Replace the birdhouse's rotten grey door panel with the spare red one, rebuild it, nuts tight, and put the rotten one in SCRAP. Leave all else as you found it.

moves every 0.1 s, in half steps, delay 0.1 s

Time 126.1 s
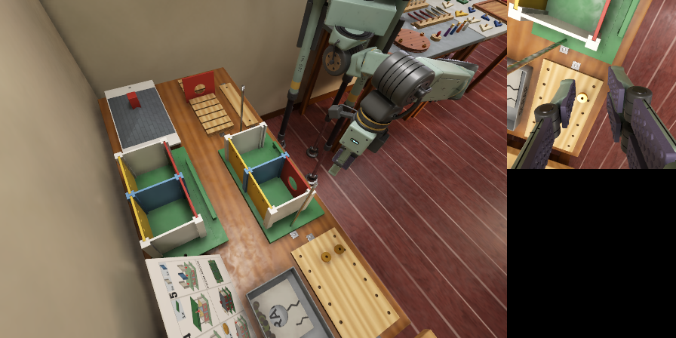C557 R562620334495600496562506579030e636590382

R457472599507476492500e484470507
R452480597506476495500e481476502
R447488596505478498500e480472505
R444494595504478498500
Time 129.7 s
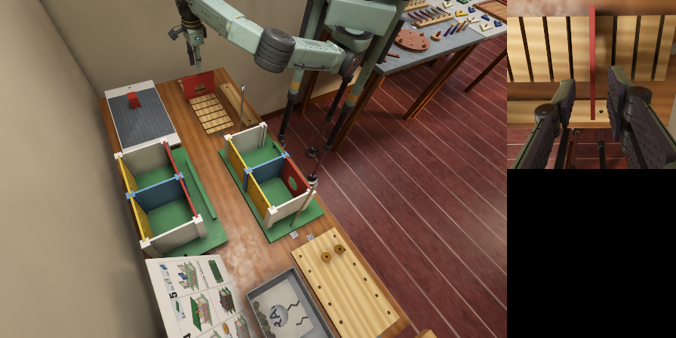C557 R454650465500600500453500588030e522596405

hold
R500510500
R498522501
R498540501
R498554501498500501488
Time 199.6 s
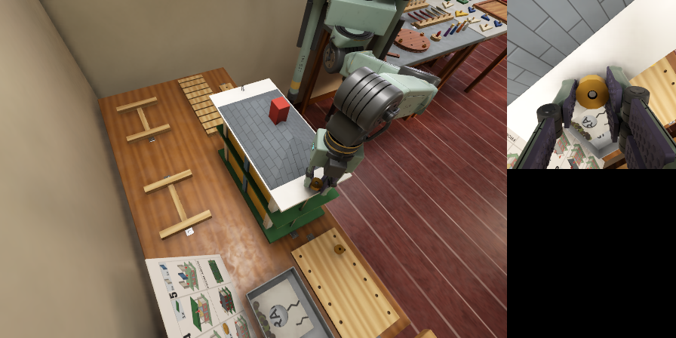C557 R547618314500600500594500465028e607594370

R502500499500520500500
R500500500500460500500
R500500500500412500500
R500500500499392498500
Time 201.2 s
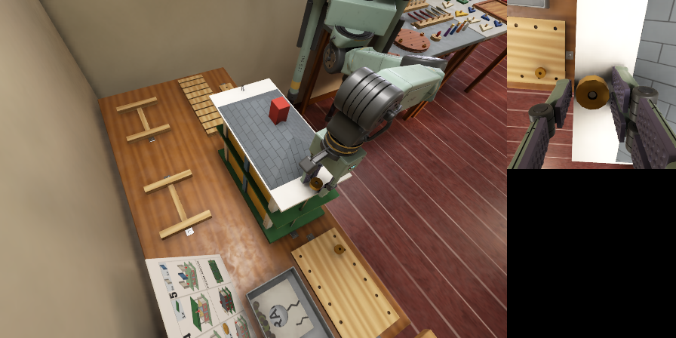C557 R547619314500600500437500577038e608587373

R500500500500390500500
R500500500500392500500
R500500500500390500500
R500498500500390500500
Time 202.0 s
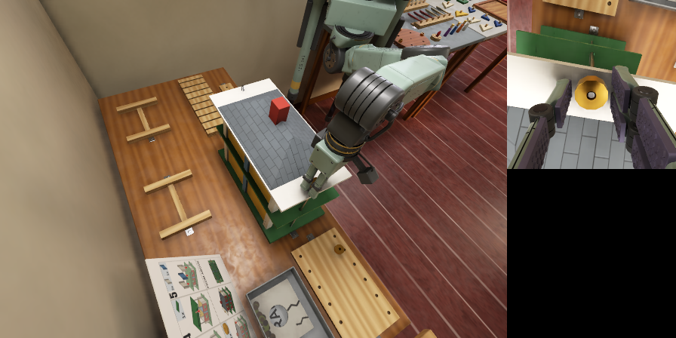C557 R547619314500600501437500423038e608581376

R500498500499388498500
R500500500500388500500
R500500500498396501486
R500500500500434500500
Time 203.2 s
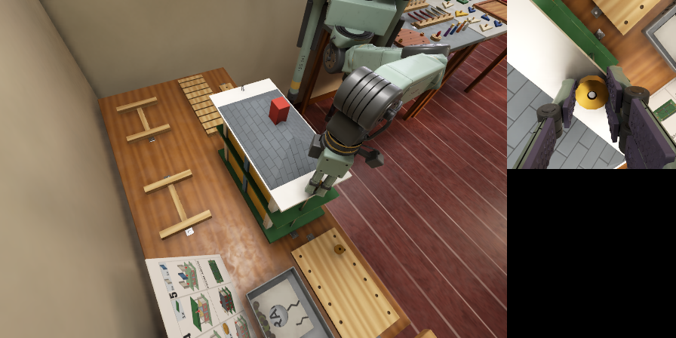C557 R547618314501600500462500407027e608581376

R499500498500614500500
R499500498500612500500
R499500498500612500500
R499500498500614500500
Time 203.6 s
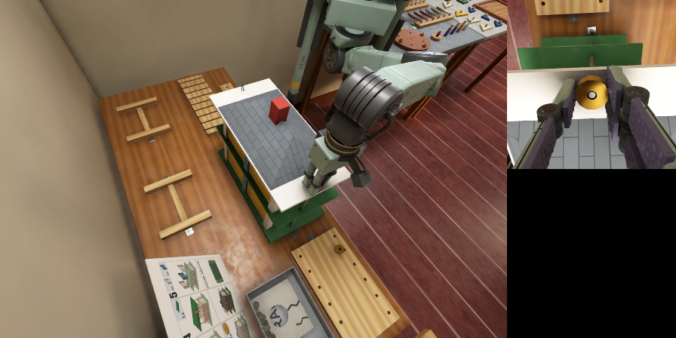C557 R547619314500600500406500465027e608585374

R500500500502614499500
R500500500502612499500
R500500500500612500500
R500500500500610500500
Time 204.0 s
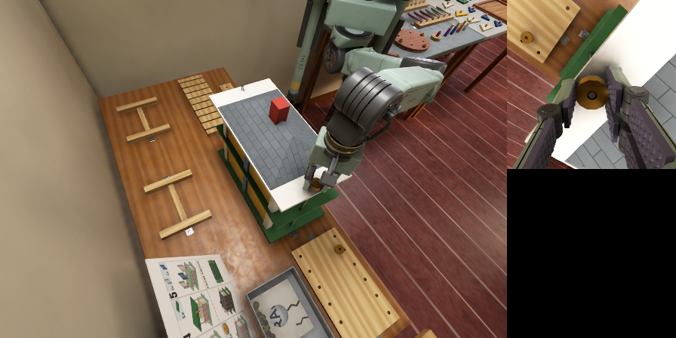C557 R547619314500600500412500548027e608588372

R500500500502610499500
R500500500502610499500
R500500500500610500500
R502500499501610502500
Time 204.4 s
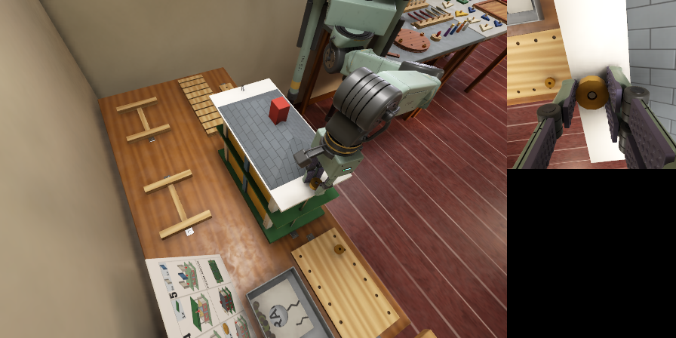C557 R547619314501600500476500597027e608590371

R502500499500610500500
R502500499500612500500
R502500499502610499500e498500501
R502500499502612499500
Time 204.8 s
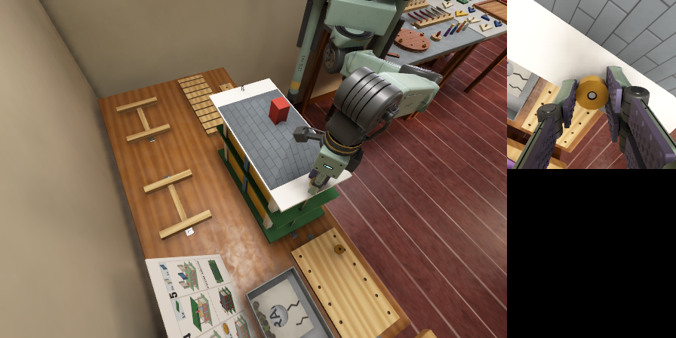C557 R547619314500600500565500576027e608592370

R502500499500610500500
R502500499500610500500
R502500499500610500500
R501500497500610500500
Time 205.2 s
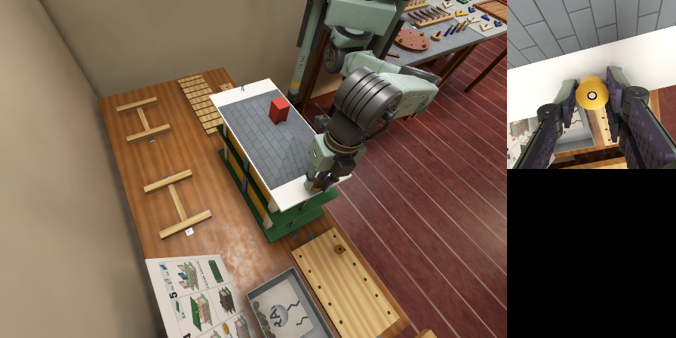C557 R547619314500600500600500503027e608594370

R501500497500602500510
R501500497500568500500
R501500497500520500500
R500500500500460500500e502488504
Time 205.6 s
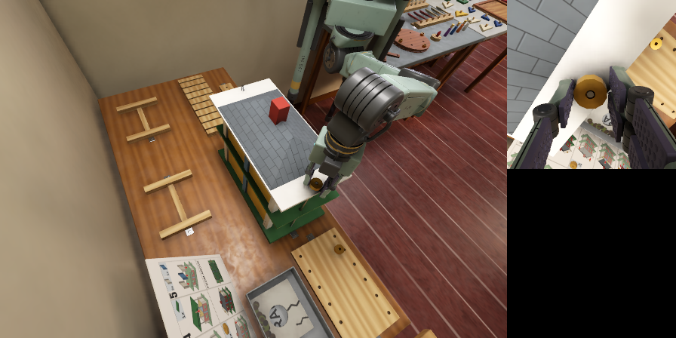C557 R547619314500600500590500456038e608595369

R500500500500414500500e506472513
R500500500500392500500
R500500500500390500500
R500500500500388500500
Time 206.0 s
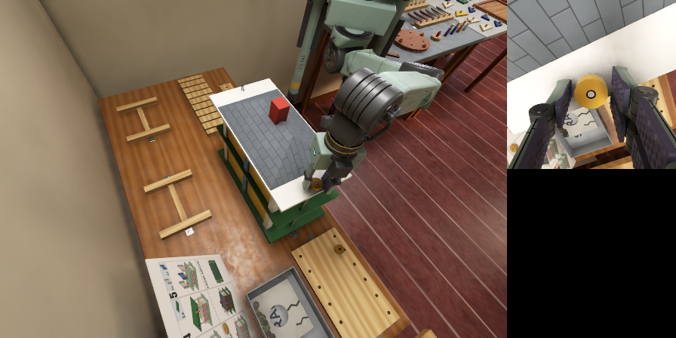C557 R547619314500600500596500527037e608590371

R500500500500388500500
R500500500499390498500
R500500500500388500500
R500500500498388501500
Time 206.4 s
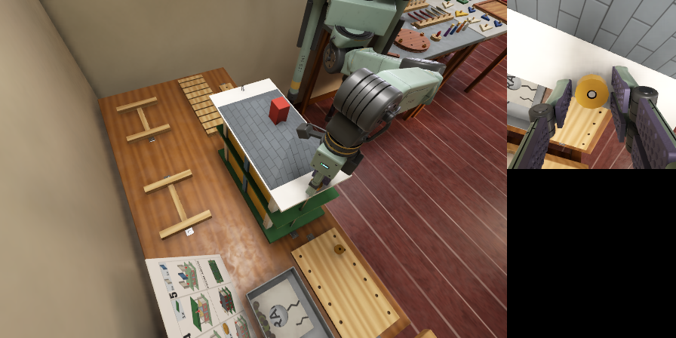C557 R547619314501600500554499584037e608588372

R502500499498390501500
R500500500500390500500
R500500500500388500500
R500500500500388500500
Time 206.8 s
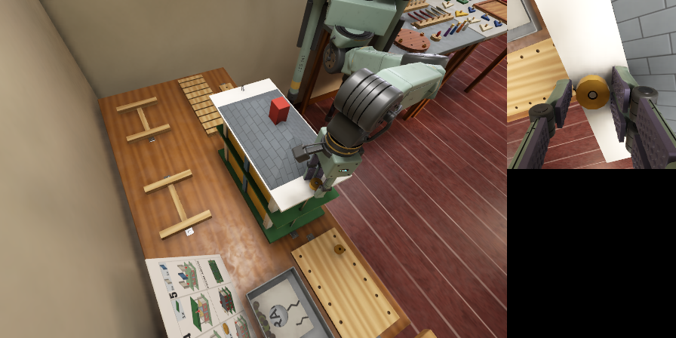C557 R547619314500600500463500593037e608585374

R501498502500390500500
R500500500500388500500
R500500500500390500500
R500500500500390500500e499494503
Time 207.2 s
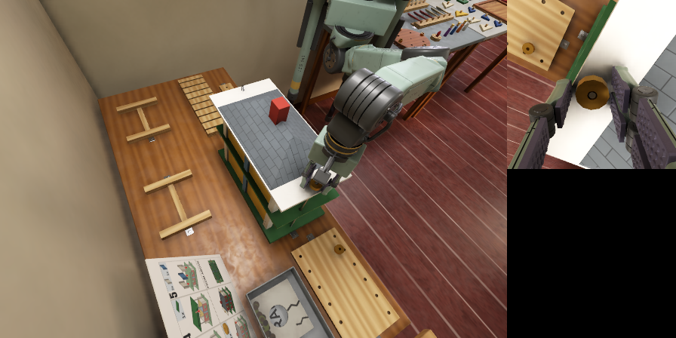C557 R547619314500600500411500545037e608582375

R500498500499390498500e498500501
R500500500499388498500e500508496
R500500500498388501500
R500500500498390501500e502496504
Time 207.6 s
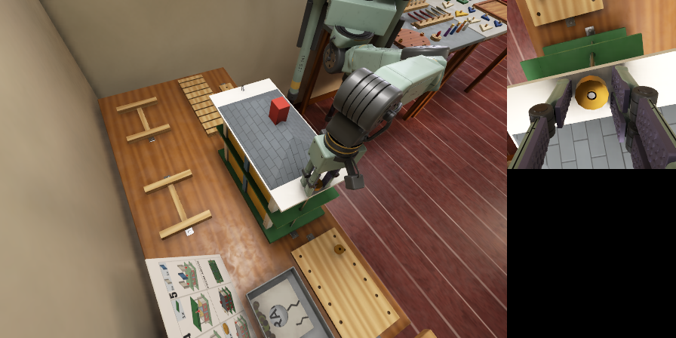C557 R547619314500600500411500454037e608581376

R500500500500390500500e499504498
R498500501500390500500
R500500500500388500500e499500498
R500500500500388500500e501504497
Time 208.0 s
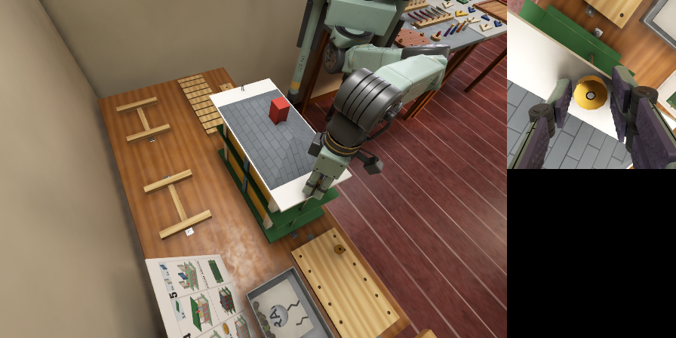C557 R547619314500600500474500403037e608581376

R500500500500396500481
R500502500500434500500
R500500500500472500500
hold
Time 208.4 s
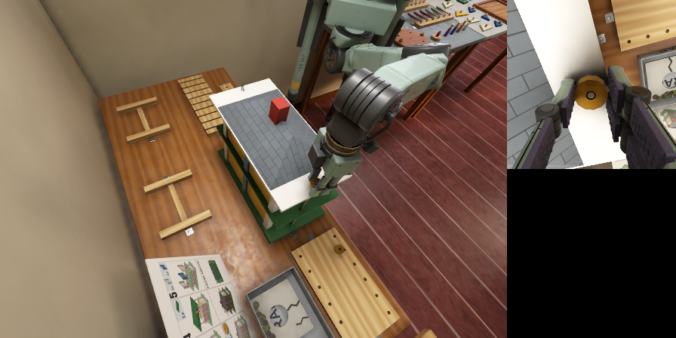C557 R547619314500600500524500403028e608581376

hold
R500500500500544500500
R500500500500590500500
R500500500500604500500
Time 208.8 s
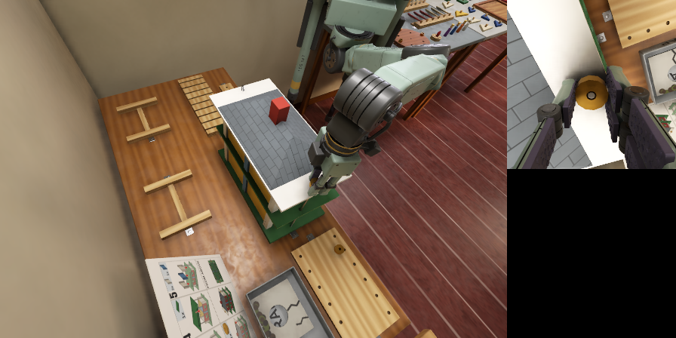C557 R547619314500600500493500400027e608582375

R500500500500606500500
R500500500500606500500
R500500500500606500500
R500500500500606500500
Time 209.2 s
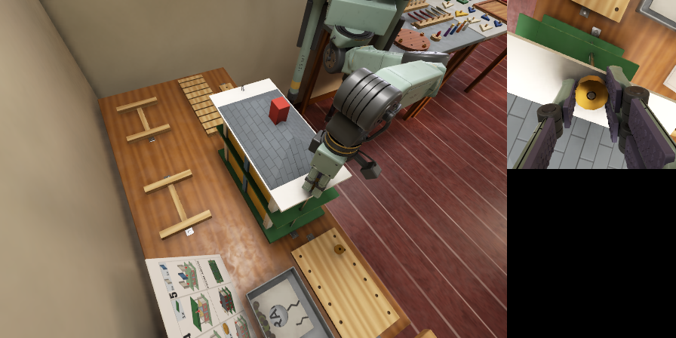C557 R547619314500600500424500435027e609585374

R500500500502606499500
R500500500502608499500
R502500499502606499500
R502500499502604499500
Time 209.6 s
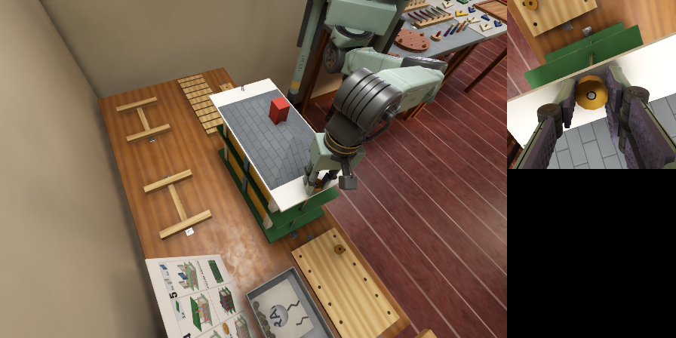C557 R547619314500600500401500511027e609588372

R502500499500602500500
R500500500500606500500
R500500500500606500500
R502500499502606499500
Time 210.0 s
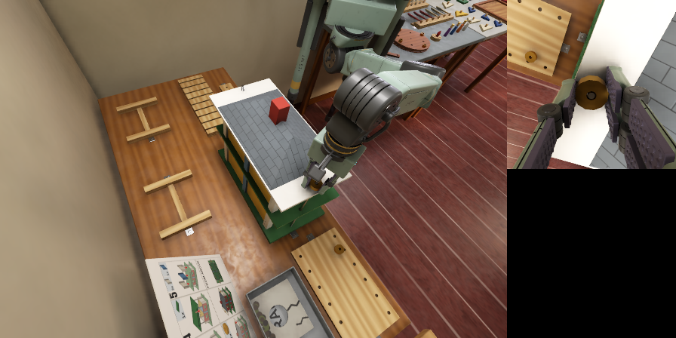C557 R547619314500600500430500572027e609590371

R502500499502604499500
R502500499500606500500
R502500499500606500500
R502500499502606499500
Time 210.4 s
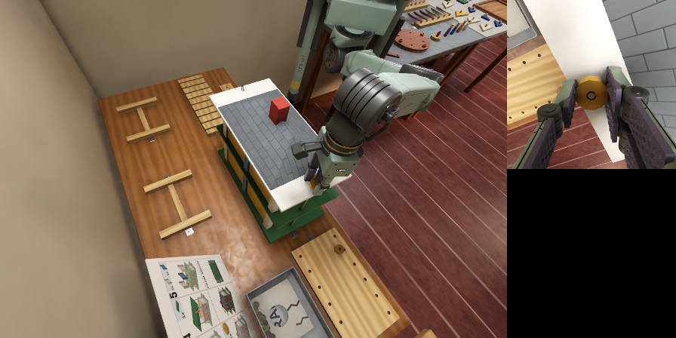C557 R547619314500600500502500600027e608592371

R502500499502606499500e496496502
R501500497502606499500
R501500497502600499500
R501500497500564500500
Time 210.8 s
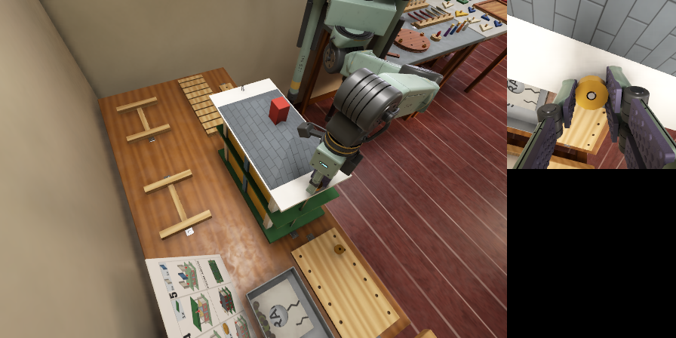C557 R547619314500600500578500563027e608593370

R501500497500528500515
R501500497500508500500
hold
R498500501
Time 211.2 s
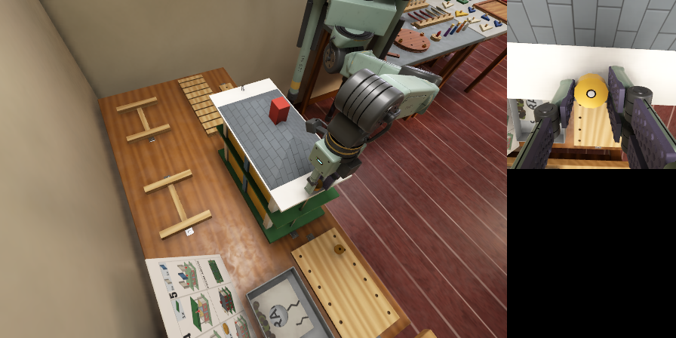C557 R547619313500600500585500552034e608593370

hold
hold
hold
hold
R500494500500496500500
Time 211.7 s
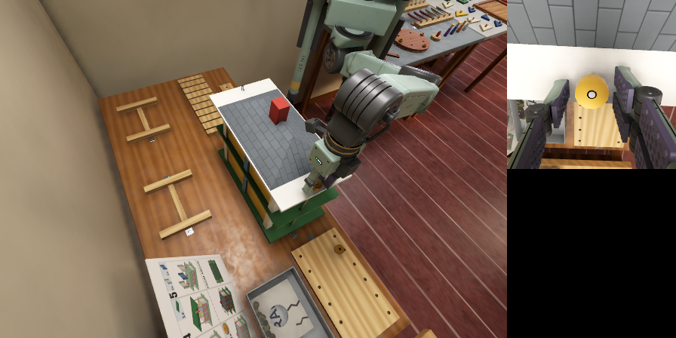C557 R547619314500600500585500552042e608593370

R500484500500492500500
R500470500500484500500
R504460498500474500500
R514462492499468498500
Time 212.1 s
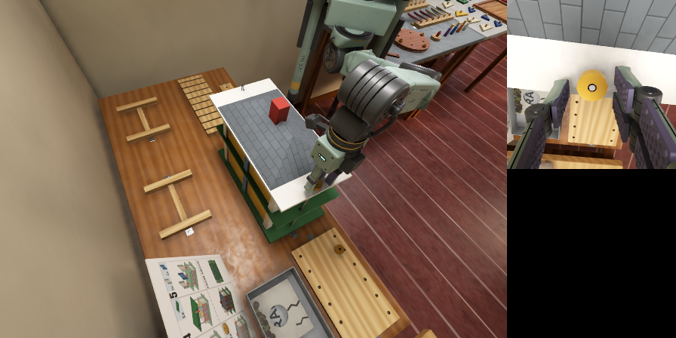C557 R547614314500600500580500560042e607591371

R526472484499464498500
R539486476500462500500
R550498469500462500500
R553506467500462500500
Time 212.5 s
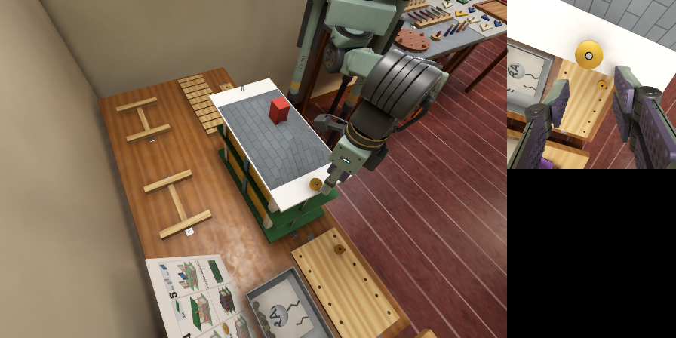C557 R555609308500600500558500582042e605587372

R550510469500462500500
R547516472500462500500
R544522476500462500500
R538528478497462499500
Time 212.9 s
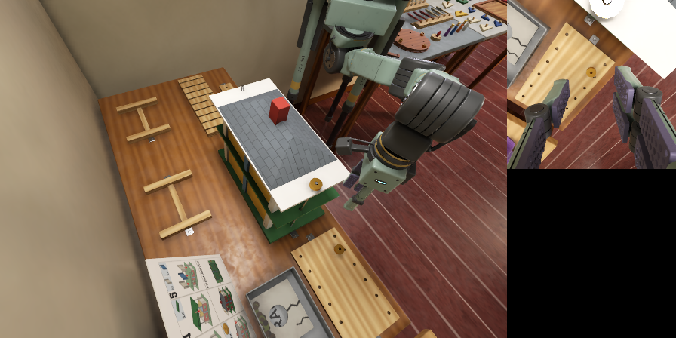C557 R565613302500600501532499595042e609589372

R536536482497462499500
R531544486500462500500
R527548488500462500500
R526554490500462500500
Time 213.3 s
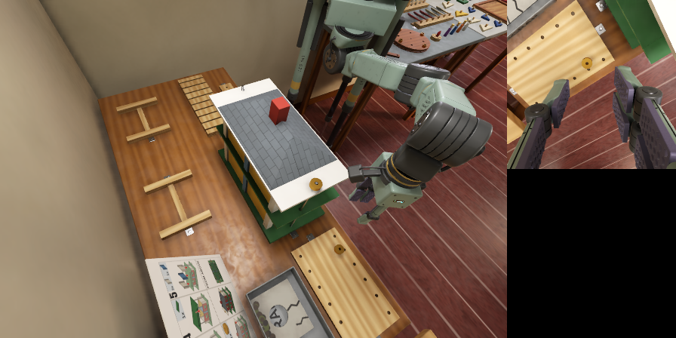C557 R572621299500600500506500600042e613592372

R525556491500462500500
R523558492500464500500
R522560495500464500500
R524566494500462500500
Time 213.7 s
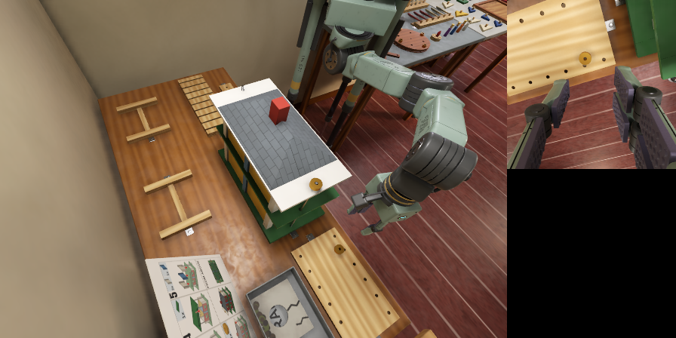C557 R577633297500600500477500597042e620598372

R523572492500462500500
R523588492500462500500
R521598493498466501500
R519606494498474501500
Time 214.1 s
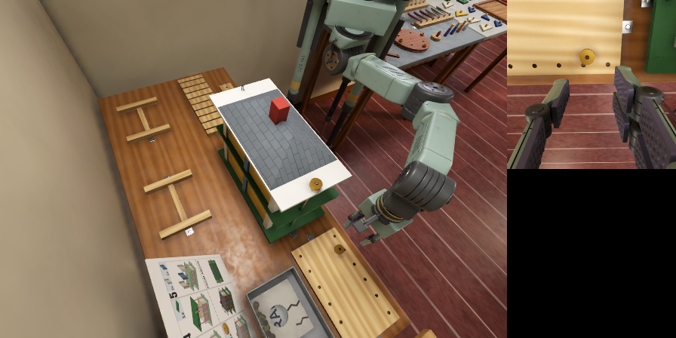C557 R582651296500600500451500587042e626605372

R512606497500482500504
R506600499500490500500
R502584499
R500554500
